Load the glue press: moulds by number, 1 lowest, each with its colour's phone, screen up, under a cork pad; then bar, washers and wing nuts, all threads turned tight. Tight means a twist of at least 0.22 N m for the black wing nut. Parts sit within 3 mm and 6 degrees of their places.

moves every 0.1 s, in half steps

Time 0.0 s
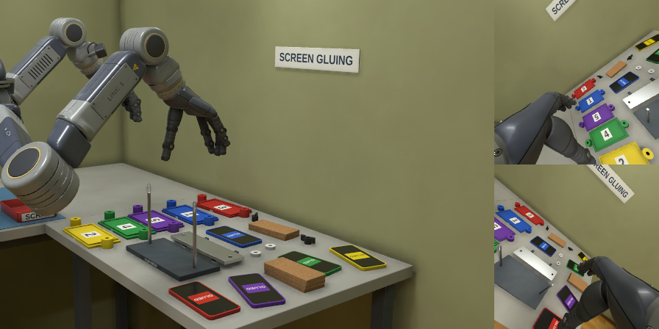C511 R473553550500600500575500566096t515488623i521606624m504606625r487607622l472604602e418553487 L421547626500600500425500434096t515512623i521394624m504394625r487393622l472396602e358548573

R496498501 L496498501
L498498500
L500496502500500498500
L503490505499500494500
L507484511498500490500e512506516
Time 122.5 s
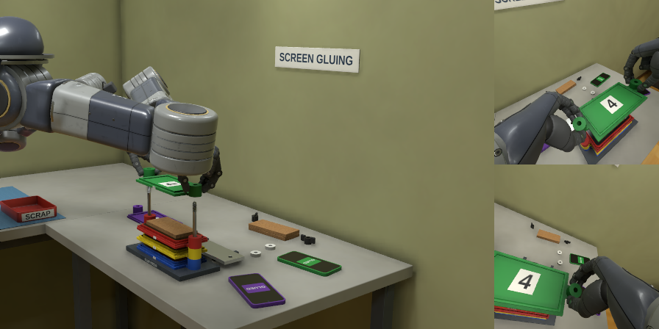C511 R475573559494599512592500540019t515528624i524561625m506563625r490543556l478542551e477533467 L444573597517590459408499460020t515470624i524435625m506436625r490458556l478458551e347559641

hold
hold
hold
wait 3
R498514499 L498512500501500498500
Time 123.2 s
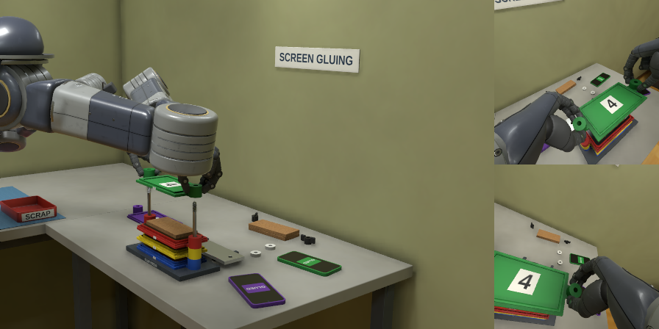C511 R475573559494599512592500540019t515528624i524561625m506563625r490543556l478542551e477533467 L445574597517590459408499460020t515470624i524435625m506436625r490458556l478458551e347559641

R496530499501500498500 L496528501
R496542499t501517495m500491496 L496542499
R498550499 L498552499
R498562499e490530494 L498562499e476530479
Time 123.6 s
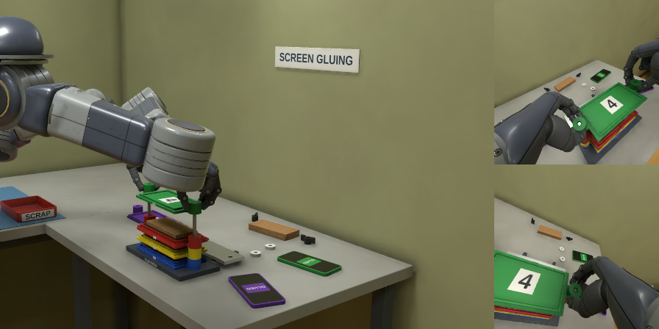C511 R475584559495599513592499540018t515528624i524560625m506563625r490543556l478542551e475538466 L444584597518590460408500460020t515470624i524435625m506436625r490458556l478458551e343564637

R498568499t500513496i499494498m500493497e488530495 L498568500t501487496i499508498m500505498e476528479
R498556500t500504499i500498499m500498499e491526496 L498556500t500495499i500503499m500502499e481524482
R498536500t500499500i500501500m500501500e493518498 L498538499t500501500i500499500m500499500e488516486
R498518499t500498500i500503500m500502500e496510499 L498518499t500502500i500498500m500498500
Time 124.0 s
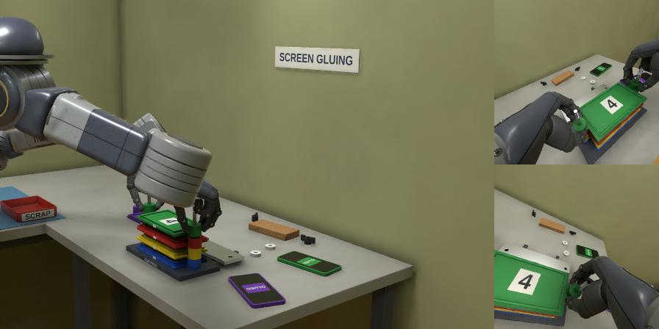C511 R475595559495599513592499540021t515526625i524561625m507564625r490543556l478542551e473544465 L444595597518590460408500460023t515472625i524434626m506435625r490458556l478458551e339569633

Rt500497500i500504500m500503500e498506499 Lt500503500i500497500m500496500
Rt500496500i500504500m500504500 L498500500t500504500i500496500m500496500
Ri500507500m500505500r500498504l500498504
Rt500499500l500499503 Lr500501504l500500503
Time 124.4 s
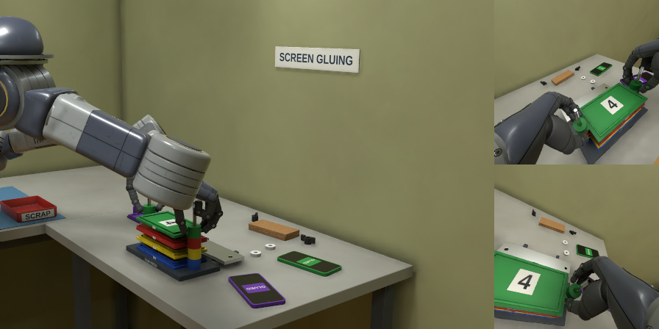C511 R475595559495599513592499540031t515522624i524568625m507569625r490542558l478541553e473544465 L444595597518590460408500460030t515476625i524430626m506431625r490458556l478458551e339570633

Rt500501500r500498507l501498506 Lm500499500
Rr500500504 Lr500503505l501503504
Rr500500504l500500503 Lr500501505l501502505
Rr500500502l500500502 Lr500501505l500501503
